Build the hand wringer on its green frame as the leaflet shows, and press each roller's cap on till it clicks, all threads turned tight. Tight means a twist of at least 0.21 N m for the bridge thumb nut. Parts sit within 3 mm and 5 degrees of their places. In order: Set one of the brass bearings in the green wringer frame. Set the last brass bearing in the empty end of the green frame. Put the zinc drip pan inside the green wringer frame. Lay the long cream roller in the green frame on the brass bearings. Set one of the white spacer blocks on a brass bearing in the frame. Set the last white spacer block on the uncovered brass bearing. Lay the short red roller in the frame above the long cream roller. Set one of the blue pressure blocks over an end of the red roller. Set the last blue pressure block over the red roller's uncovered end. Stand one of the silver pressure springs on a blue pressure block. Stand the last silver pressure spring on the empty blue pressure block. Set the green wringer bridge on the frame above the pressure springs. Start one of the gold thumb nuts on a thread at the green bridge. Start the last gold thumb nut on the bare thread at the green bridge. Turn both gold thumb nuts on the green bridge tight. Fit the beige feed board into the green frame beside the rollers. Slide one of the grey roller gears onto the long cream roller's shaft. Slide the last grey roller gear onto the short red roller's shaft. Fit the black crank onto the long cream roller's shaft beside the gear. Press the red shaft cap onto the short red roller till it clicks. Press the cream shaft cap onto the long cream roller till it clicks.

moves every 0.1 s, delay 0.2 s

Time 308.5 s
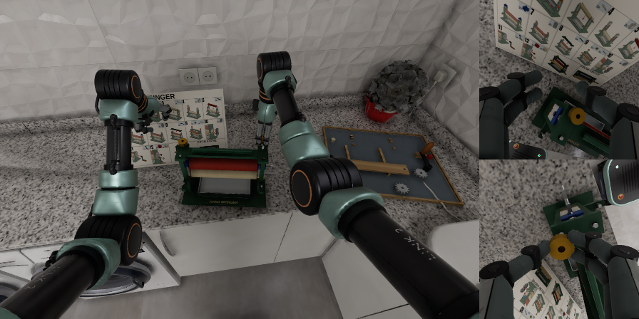C548 R521624386500600499469499405019t500482644i512518645m488519646e538582310 L439617394499592539588482544039t500529645i512473646m488473646e439605299 E500549

L534508490473509501500
L533508488475509501500
L521511490484506501500
L508513494494502500500
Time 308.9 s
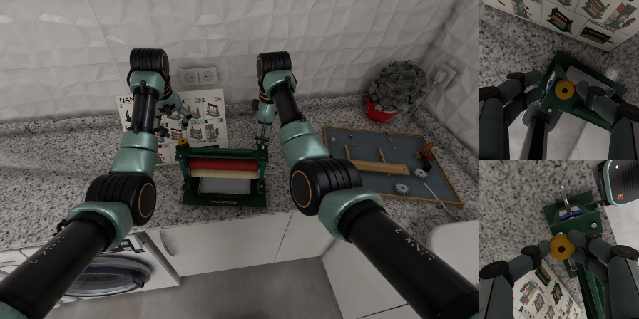C548 R521624386500600499469499405019t500482644i512518645m488519646e538582310 L451621390500600506593498537039t500529645i512473646m488473646e447587311 E500549

L501511496
L499504498500500499500
hold
hold
